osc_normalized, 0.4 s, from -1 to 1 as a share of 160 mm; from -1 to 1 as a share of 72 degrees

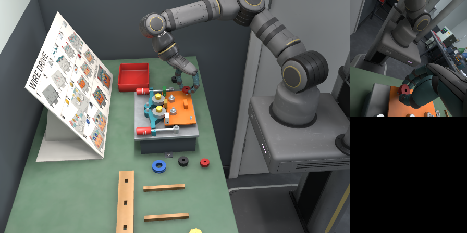R 400 -44 936, 0 0 -100, -84 54 0, 18, tips 10 24 104, 20 54 105, 4 55 105. Base. Camera 507 832 1583, -6 -75 -66, -100 8 0

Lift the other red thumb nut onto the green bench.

[-0.002, -0.037, 0.055, 0.001, -0.006, -0.552, 0.94, 0.008, -0.002, -0.002, 0.000, 0.000, 0.000, 0.000, 0.000, 0.000, 0.000, 0.000, 0.000]
